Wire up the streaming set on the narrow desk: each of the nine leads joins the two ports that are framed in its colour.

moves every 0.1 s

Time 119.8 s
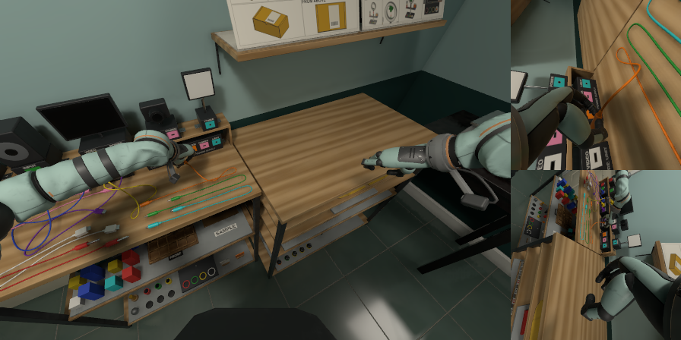C548 R571585325516590541407500536014t514520591i514558592m506536562e632547244 L437619363466591525439499421002t515471590i516451591m506462553e386569282 E500541

L509506510500525499500
L508506510500524499500
L507506511500522500500
L505508514501516500500
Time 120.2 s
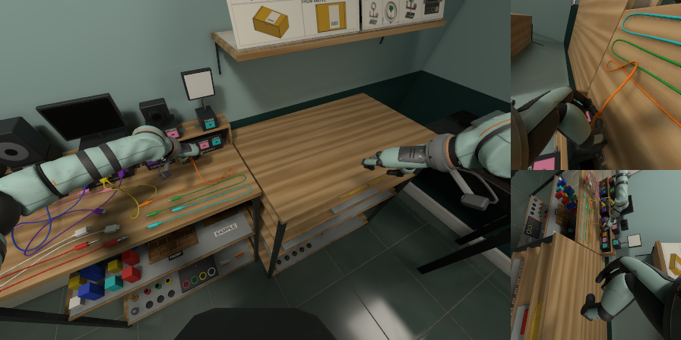C548 R571585325516590541407500536014t514520591i514558592m506536562e632547244 L441622369477591534415499447002t515471590i516451591m506462553e389568284 E500541

L503511516501510500500
L499513516500505500500
L494512515
L494507512
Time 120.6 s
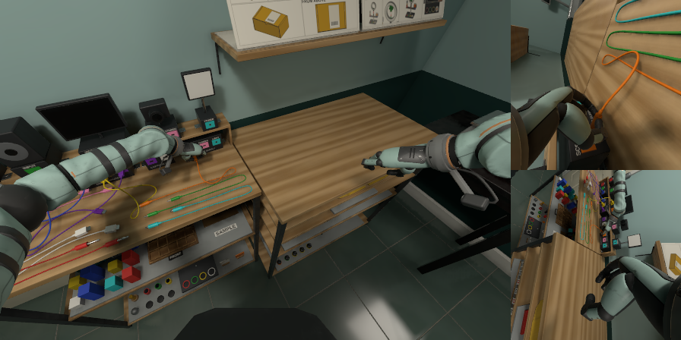C548 R571585325516590541407500536014t514520591i514558592m506536562e632547244 L441628376481591537410499455002t515471590i516451591m506462553e394572288 E500541

L495502508
Lt500495498
Lt500497499i501504498
L500498499t500498499i500503498m500500501
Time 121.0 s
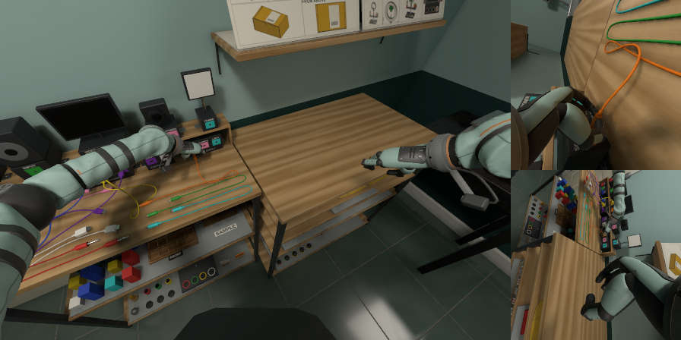C548 R571585325516590541407500536014t514520591i514558592m506536562e632547244 L440629379481591537410499455002t515471590i516451591m506462553e396572289 E500541

Lm500501502
hold
Lt500497499
hold
